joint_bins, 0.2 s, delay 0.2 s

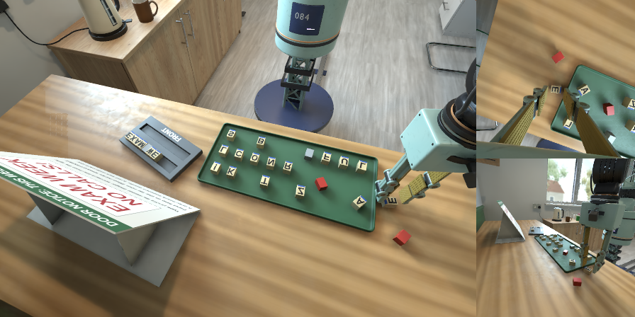R joints -24 56 89 0 35 9, 822 349 46, -1 0 -100, 25 -97 0, 44. Torso joints 155. Camera 1179 107 592, -51 -23 -83, -33 94 -5

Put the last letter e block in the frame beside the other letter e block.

128 128 128 128 128 128 64 128
